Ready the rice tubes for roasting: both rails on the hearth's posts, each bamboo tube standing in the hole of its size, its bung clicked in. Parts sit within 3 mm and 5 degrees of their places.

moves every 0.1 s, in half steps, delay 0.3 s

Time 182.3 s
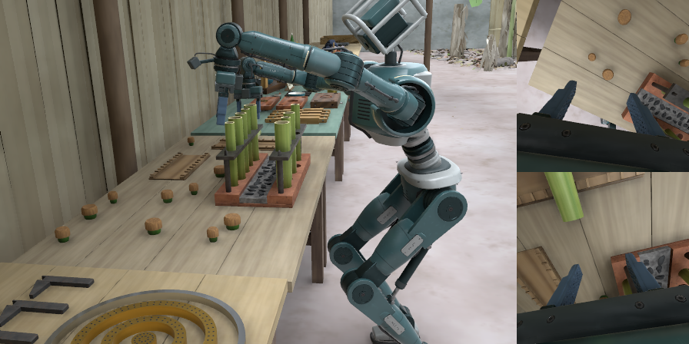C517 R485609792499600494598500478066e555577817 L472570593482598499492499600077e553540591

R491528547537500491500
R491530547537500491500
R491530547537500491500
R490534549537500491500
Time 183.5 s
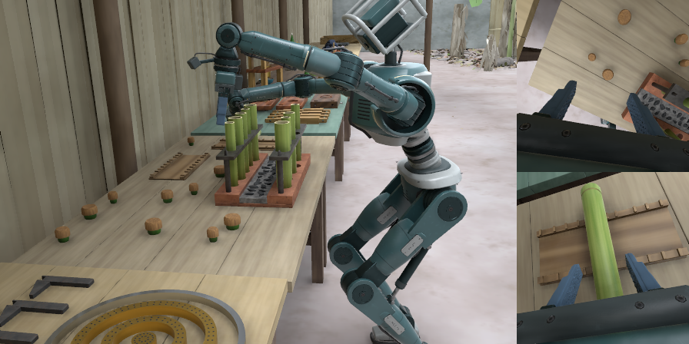C517 R479628820515577562597500476066e544581807 L472570593482598499492499600077e553540591

hold
R500500500
R500502500
R500516500
R500534500
R500546500
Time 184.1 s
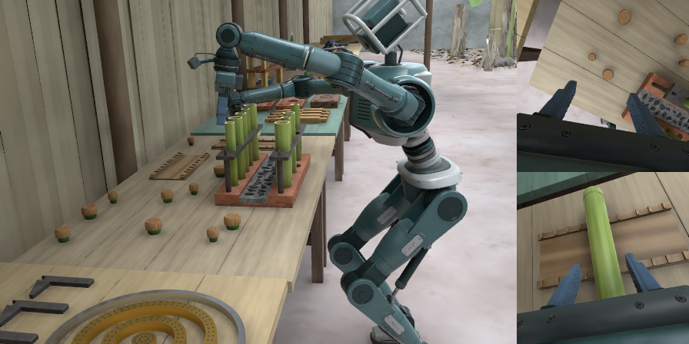C517 R479629821516575565597501476066e543582806 L472570593482598499492499600077e553540591

R500548500
R500540500
R500530500
R500516500
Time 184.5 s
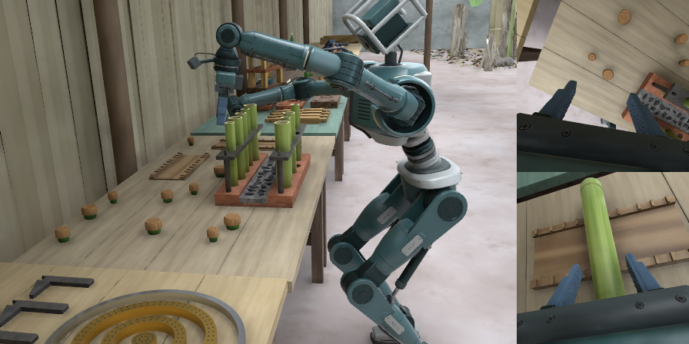C517 R479635821516575564597501476066e543584806 L472570593482598499492499600077e553540591

hold
hold
hold
hold
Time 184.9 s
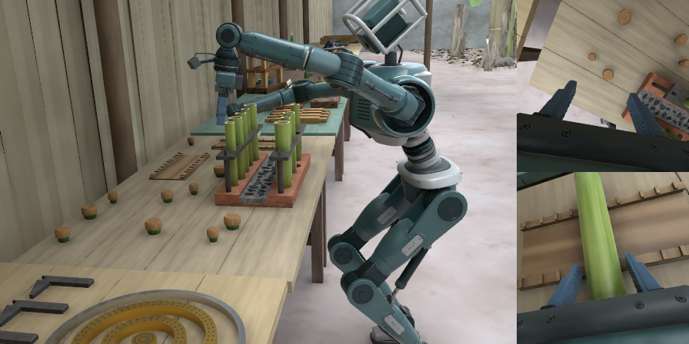C517 R479641821516575565597500476066e542587805 L472570593482598499492499600077e553540591

hold
R500498500
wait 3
Re497488501
Re497478501
Re494472499
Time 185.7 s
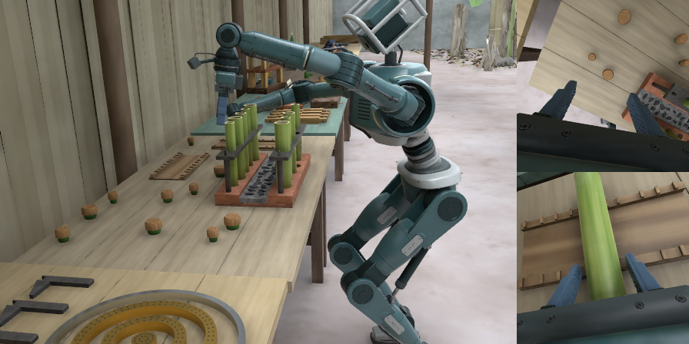C517 R479641821516575564597501476066e542587805 L472570593482598499492499600077e553540591

Re495470497
Re491472496
Re494470495 Le500498500
Re494468495
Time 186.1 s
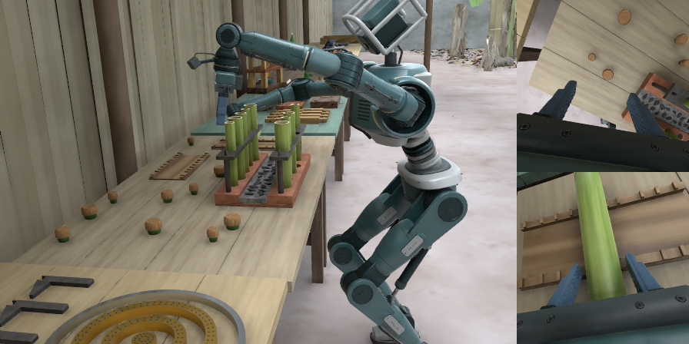C517 R479641821515575565597501476066e542583805 L472570593482598499492499600077e553541591

Re492470494
hold
hold
hold
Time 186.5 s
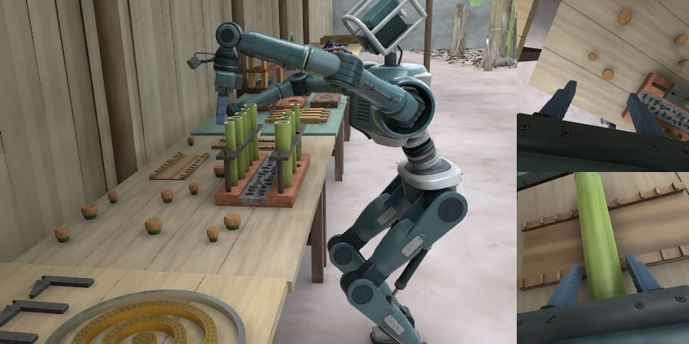C517 R479641821516575564597501476066e540577804 L472569593482598499492499600077e553540591

R502500501500500500460
R500500500500500500460
R500500500500500500460
R500500500500500500460
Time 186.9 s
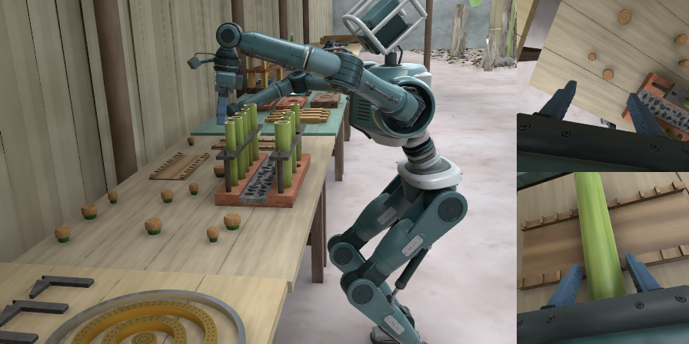C517 R479641821515575564597501476066e539575803 L472570593482598499492499600077e553540591

R500500500500500500490
R500500500500500500490
R500500500500500500490
R500486500
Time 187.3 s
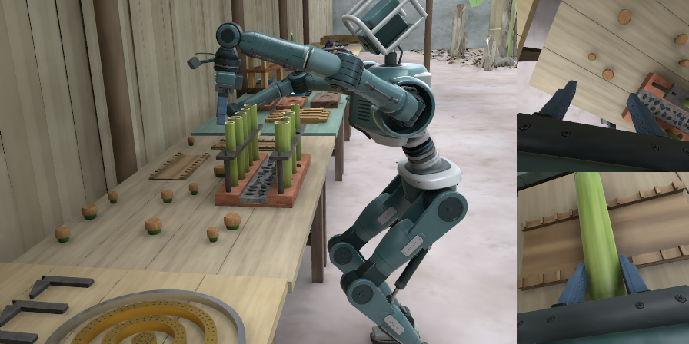C517 R479641821515575564597501476047e540575803 L472570593482598499492499600077e553540591

R500468500
R503438499502494501500
R509416491503486499500
R519404483500482500500
R531404472493480501500
R540410461484476501500
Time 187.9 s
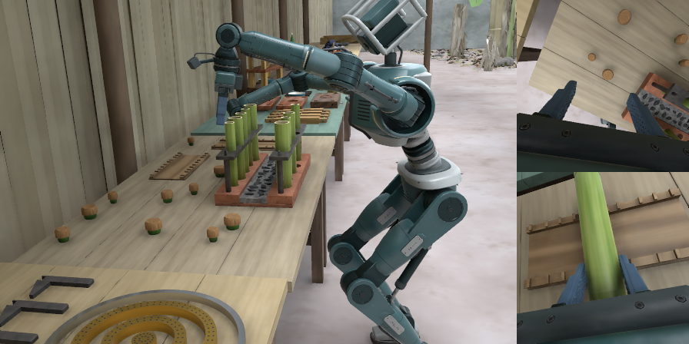C517 R479635821514576564597501477047e541572805 L472570593482598499492499600077e553540591

R544418454478476501500
R544426450474476499500
R542432444474476499500
R541436442472476498500
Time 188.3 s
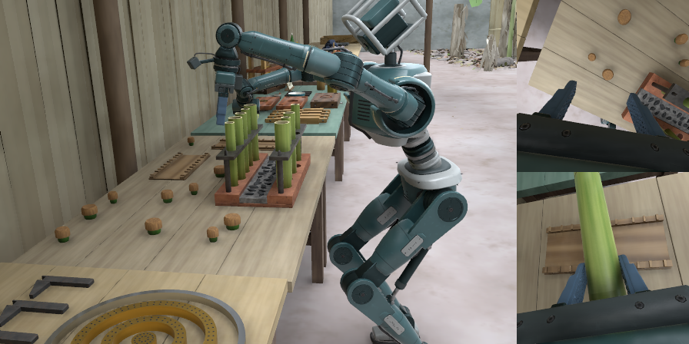C517 R485616816503579561600501493047e552564813 L472570593482598499492499600077e553540591

R539440441473476496500
R537442440474476494500
R535444439474476494500e519486507
R533446438472476494500e513482501
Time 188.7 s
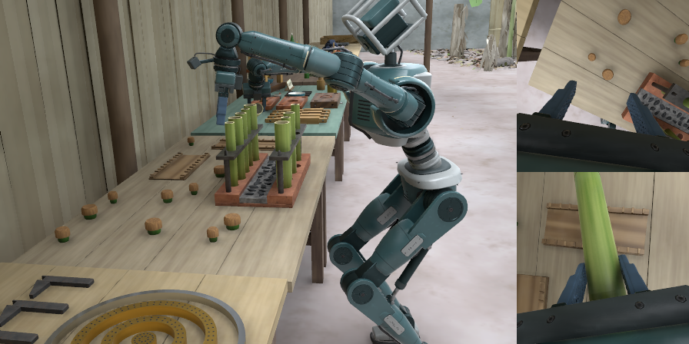C517 R493603807495589546600501508047e562561819 L472570593482598499492499600077e553540591

R532448436473476492500
R531450435474476490500
R529448434474476490500
R529450434475476488500
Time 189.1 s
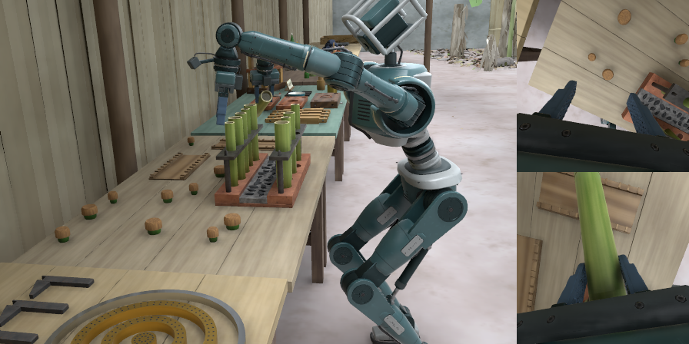C517 R502591793492597523596501527047e566559821 L472570593482598499492499600077e553541591

R528450431475478488500
R526452430476478486500
R525452432476476486500
R524452430475476484500e475474477
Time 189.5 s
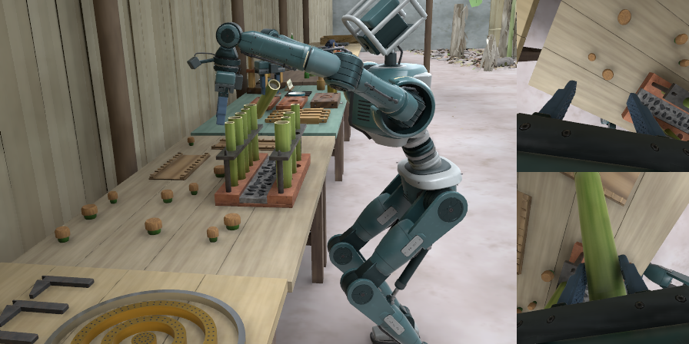C517 R509581780498600503590501543047e565556820 L472570593482598499492499600077e553541592

R522452429475478484500e475476477
R521452428477478483500e471476473
R521454428480478482500e466480469
R518454424480478482500e462478462
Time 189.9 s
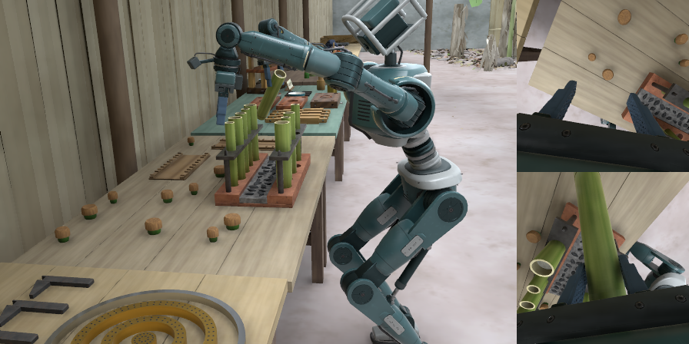C517 R515571766510598485582500558047e560552816 L472570593482598499492499600077e553541592

R517454422478478481500e462476458
R516456419479478479500
R516458419482478478500
R514462414482478476500
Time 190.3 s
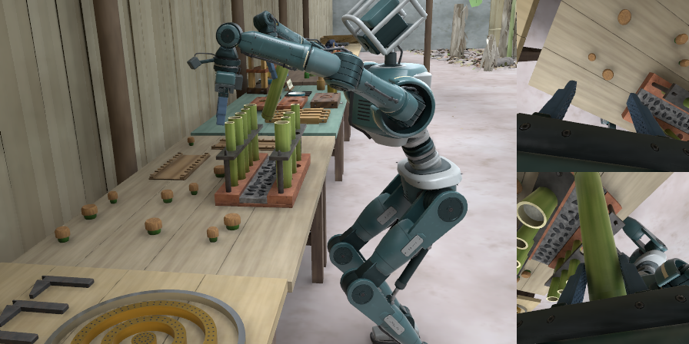C517 R519562750527592473571500570047e553548809 L472570593482598499492499600077e553540591

R514468409482478476500
R517488413484478477500e458498443
R521512423486480478500e465510457
R523530451491484482500e476522480
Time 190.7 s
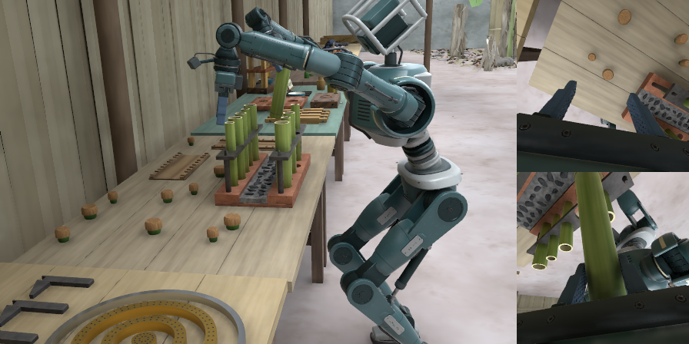C517 R523553733546582466559500581047e544544799 L472570593482598499492499600077e553541591

R523536480493488488500e488526501
R516526499496494494500
R505512503497498496500
hold
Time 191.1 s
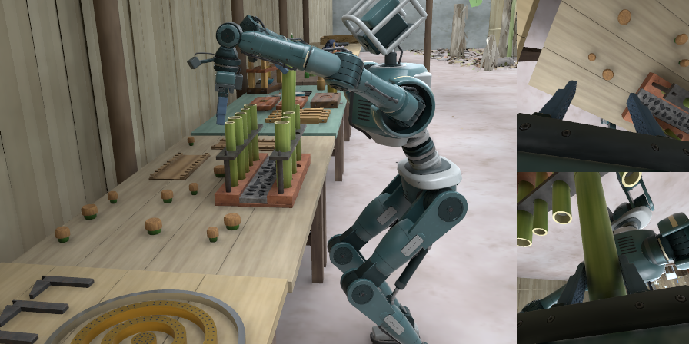C517 R527555718563570467547500588047e536546789 L472570593482598499492499600077e553540591

hold
R497512501
R495526502
R496540503500500500500
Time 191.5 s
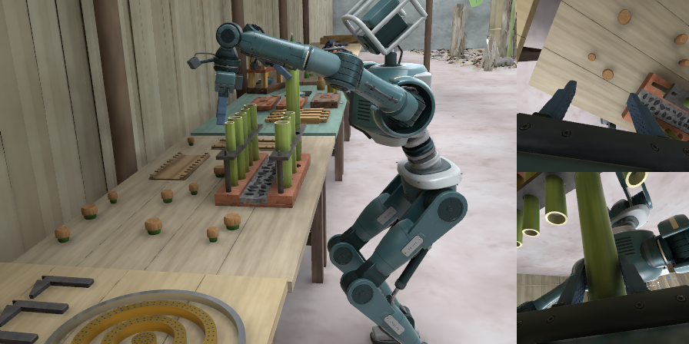C517 R529559717566567467544500590047e536549791 L472570593482598499492499600077e553540591

R499550502
R499568502
R497592501501500503500e500536518
R497610501e500540518
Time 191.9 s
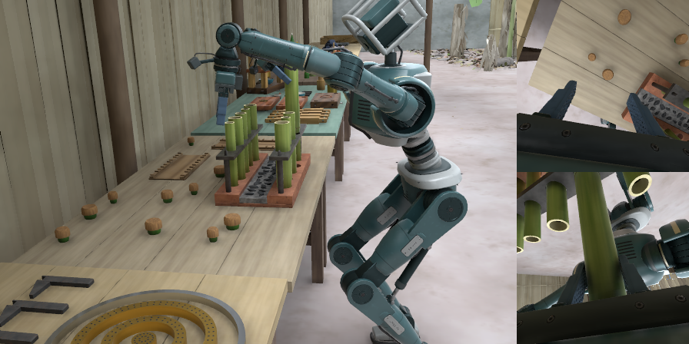C517 R528563718566567467544501590047e536551792 L472570593482598499492499600077e553540591

R498610499e501538516
R498598499
R497584501504500502500
R497572501
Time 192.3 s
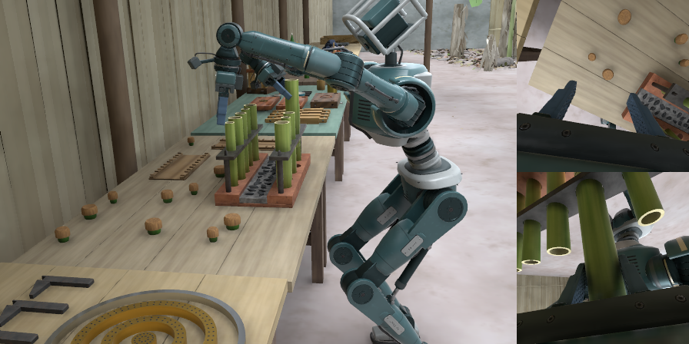C517 R528578718566567466544502590047e536558795 L473570593482598499492499600077e553540591

R497568501
R497566501
R497562501
R497536501
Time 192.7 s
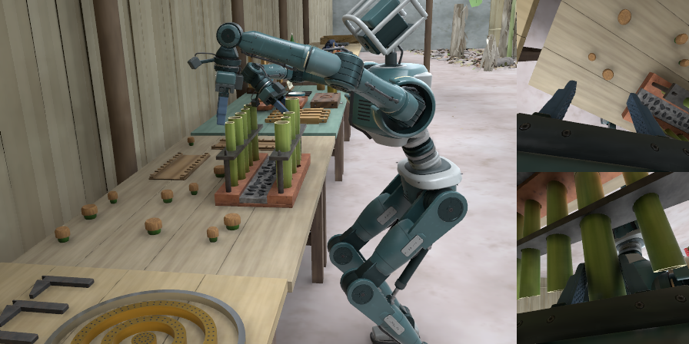C517 R528593718566567467544501590047e535564796 L473570593482598499492499600077e553541591

R497516501
R497514501
hold
hold
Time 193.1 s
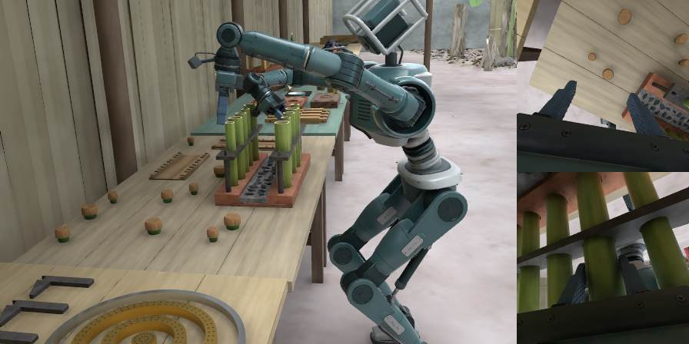C517 R528601718567567467544501590047e535568797 L473570593482598499492499600077e553540591

R497508501502500505519
R497502501
R500498500
hold
hold
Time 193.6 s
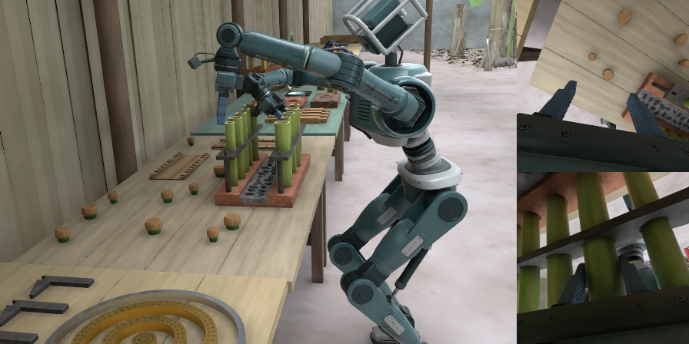C517 R528601718566567467544501590050e535568797 L473570593482598499492499600077e553541591

hold
hold
hold
R494486504e501486498
R486472507
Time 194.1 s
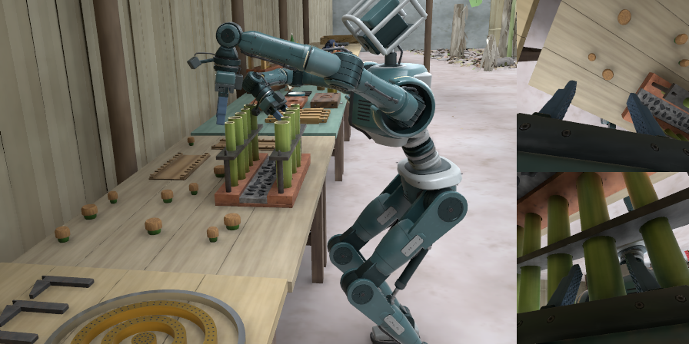C517 R528601718565568467544501590066e535568797 L472570593482598499492499600077e553540591

R480454510
R474444512500502500500
R465444512505510504500
R461452513510520507500
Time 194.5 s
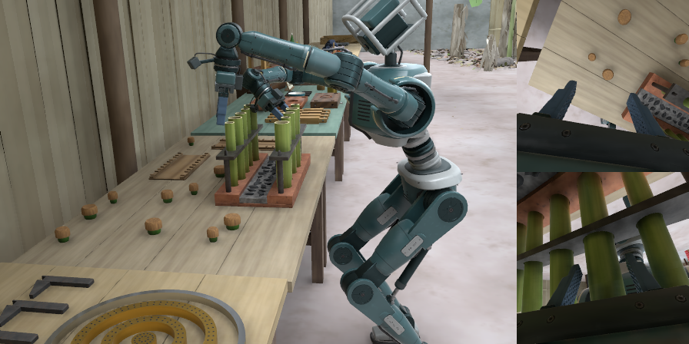C517 R526597719565568467544501590066e535565797 L472570593482598499492499600077e553541592

R464464512512524508500
R471474511510524507500
R473480510508518506500
R475484510506512505500
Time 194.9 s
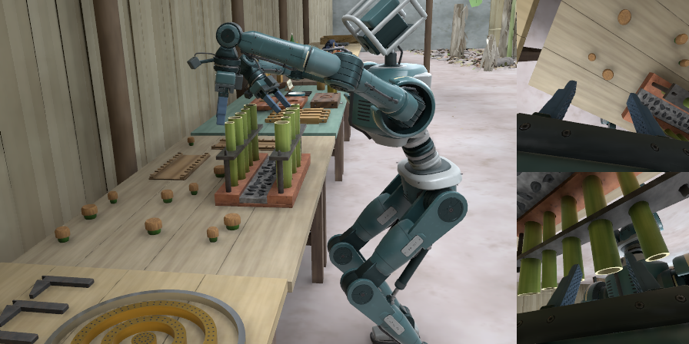C517 R519586721560572464552499585066e535561796 L472570593482598499492499600077e553541592

R486492507503506504500
hold
hold
hold
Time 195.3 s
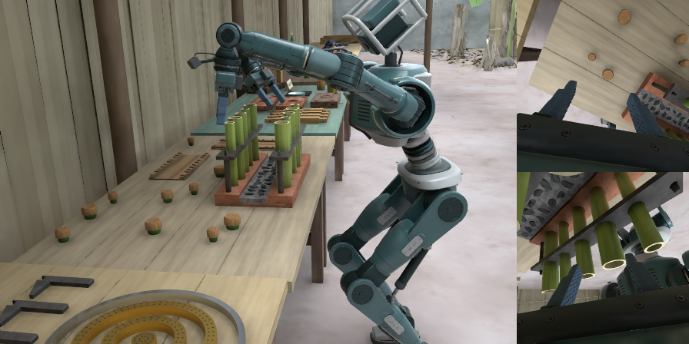C517 R514582723553576462561497579066e537557796 L472570593482598499492499600077e553541592

hold
R500500500
B500498503
B500493511
B500485523
B500477534
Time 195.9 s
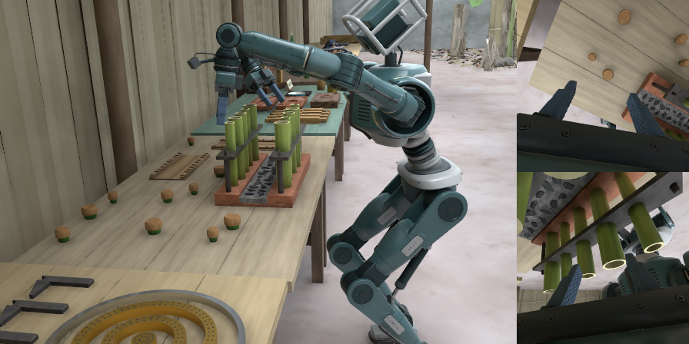C517 R513582723552576461562497578066e537557796 L472570593482598499492499600077e553541592

B501471542
B501468547
B501467549
B501468548
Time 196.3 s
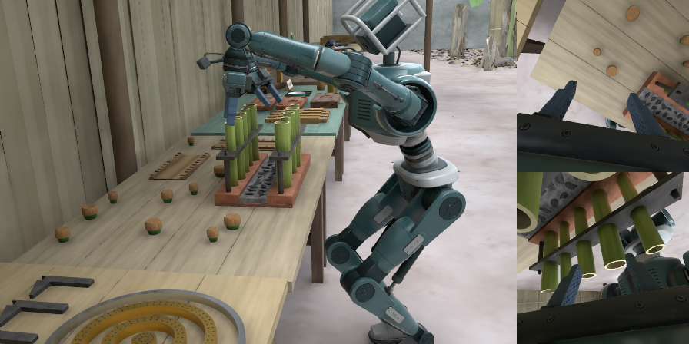C517 R511582723555576465556497583066e531557797 L480570590482598498485499599077e559541594

B501472543
B500477534
B500485523
B500493511
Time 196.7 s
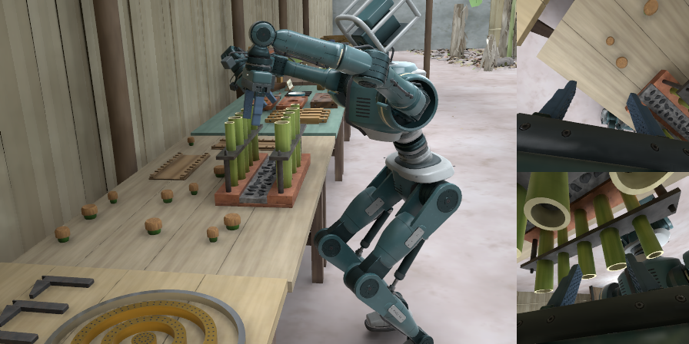C517 R507582722559576473544497590066e516557798 L494570586483598496471499596077e572541600

hold
hold
hold
hold
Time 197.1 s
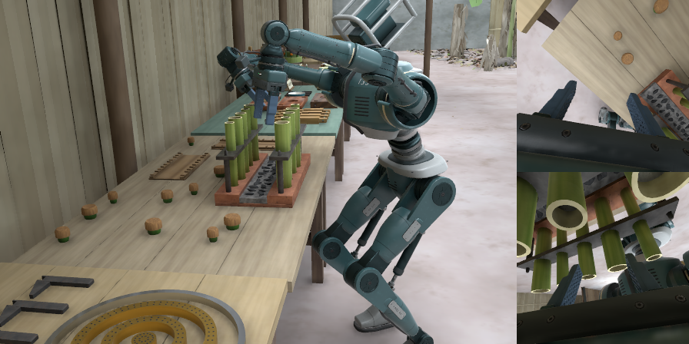C517 R505582721560576477539497592066e508557797 L500570584483598495465499594077e579541604

R480494504500504500508
R456490508500508500500
R430490513501514503500
R411496516503520508500
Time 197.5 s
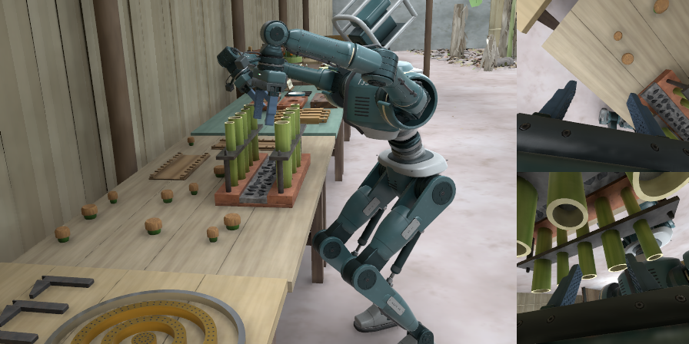C517 R505582721560576477539497592066e509557797 L500570584483598495466499594077e579541604

R399508517506524511500
R396522515507526512500
R398540514507528512500e491500472
R405556510509528513500
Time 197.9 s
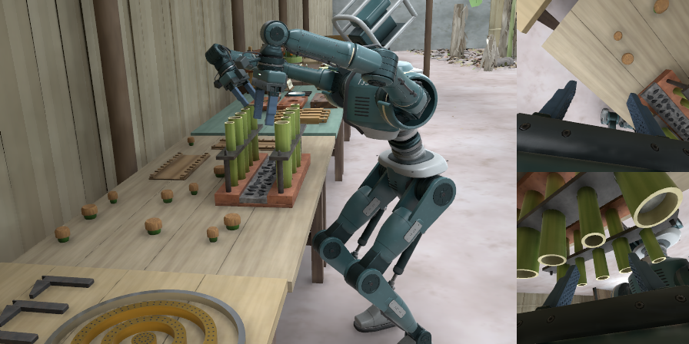C517 R492580723556578472548498588074e508557795 L500570584483598495466499594077e579541604

R416574509508528515500
R430590507511528514500
R446600506511528514500
R460604501512528512500
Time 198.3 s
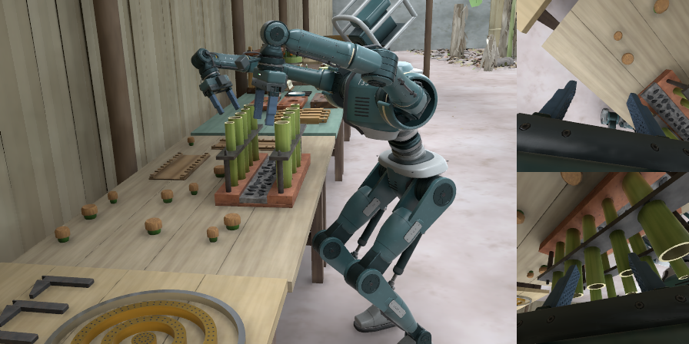C517 R471587726544583466564498577074e506557789 L500570584483598495466499594077e579541604

R473606501510526511500
R484608501510524511500
R494602504509522509500e503526521
R500592504508518506500
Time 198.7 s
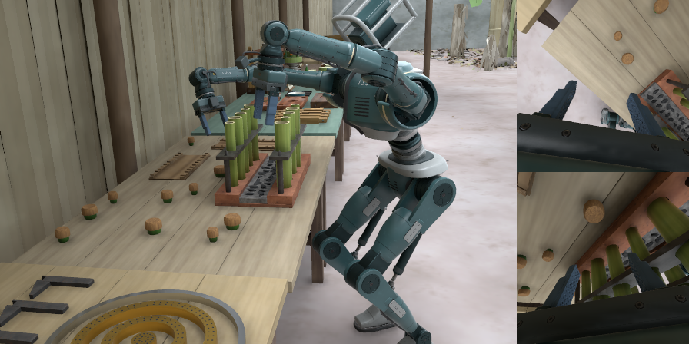C517 R459610727527590466579499561074e505564789 L500570584483598495466499594077e579541604

R505572504506512505500
R505554503505504504500
R504528502
hold
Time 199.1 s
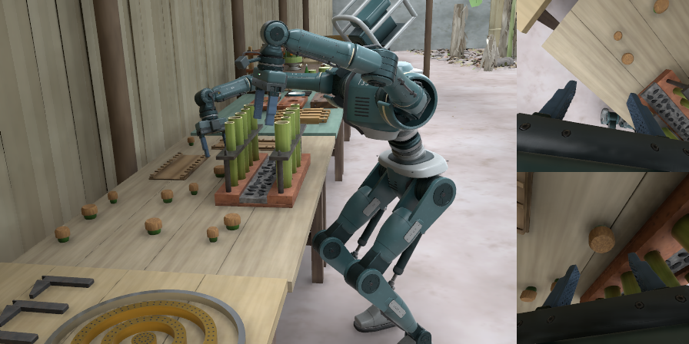C517 R457630727518593468587500549074e505570793 L500570584483598495466499594077e578541604

R500500500
hold
R500502500
R500516500
R500532500
R500542500
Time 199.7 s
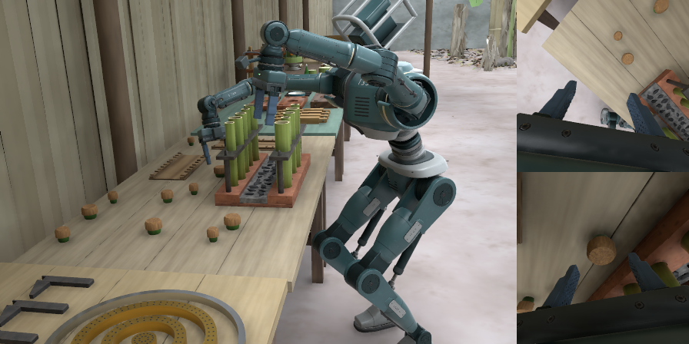C517 R458635727516594469588501548074e505572793 L500570584483598495466499594077e578541604

R500538500
R500524500
hold
hold
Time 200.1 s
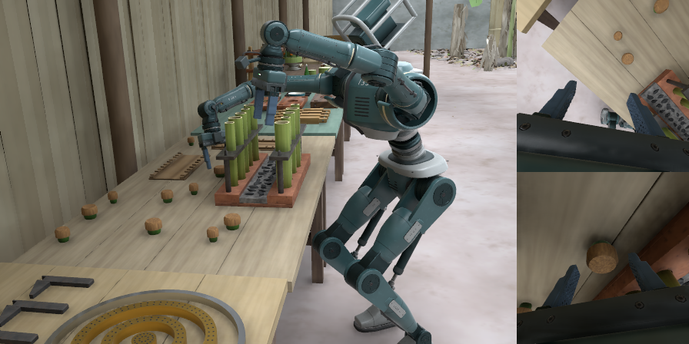C517 R458639727516594469588501548074e505575793 L500570584483598495466499594077e578541604

hold
R500500500500500500460
R500500500500500500460
R500500500500500500460
R500500500500500500460
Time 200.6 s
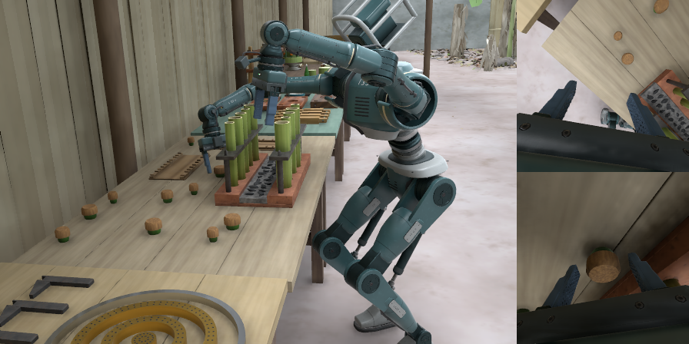C517 R458644727516594469588501548074e505576792 L500570584483598495466499594077e578541604

R500500500500500500460
R500500500500500500460
R500500500500500500490
R500500500500500500490
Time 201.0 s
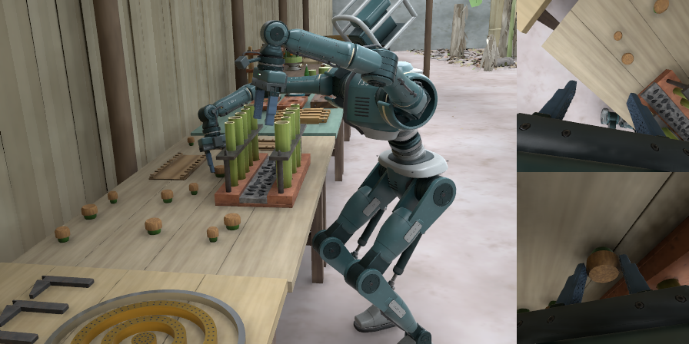C517 R458644727516594469588501548048e505576792 L500570584483598495466499594077e578541604

R500490500500500500490
R500472500
R500446500
R497422501
R496406503500498500500
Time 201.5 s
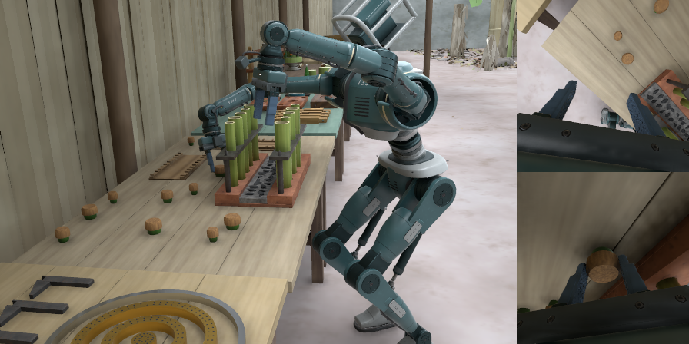C517 R458643727516594469588501548046e505576793 L500570584483598495466499594077e578541604

R498396504501496498500e504450497
R504392506e508446502
R511390510500496500500
R517392515500496500500
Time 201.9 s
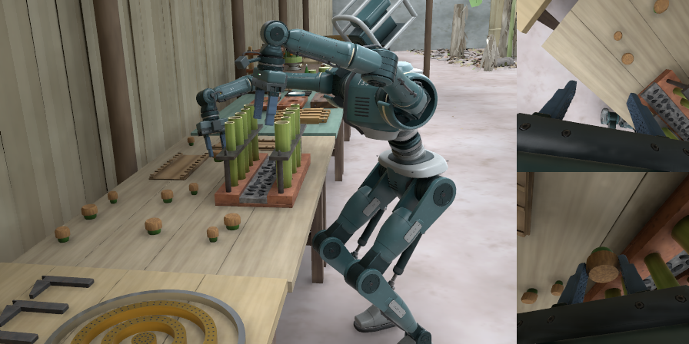C517 R457626728516594469587501549046e505570794 L500570584483598495466499594077e578541604

R525394518500496500500
R535398521500496500500
R544404525500496500500
R554412530501496498500
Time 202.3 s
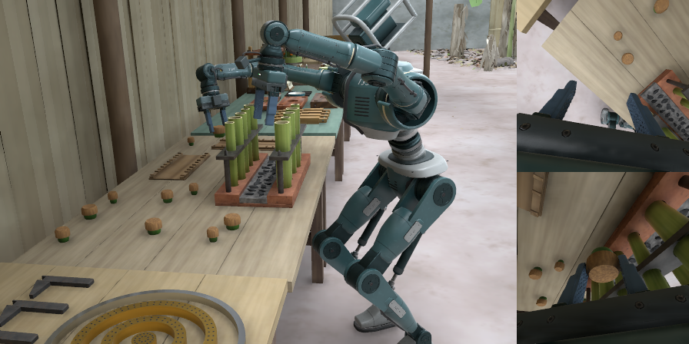C517 R460603730517594470586501551046e507560795 L500570584483598495466499594077e579541604

R565420535501496498500e533468547
R573436537
R580456537500496500500
R575478533
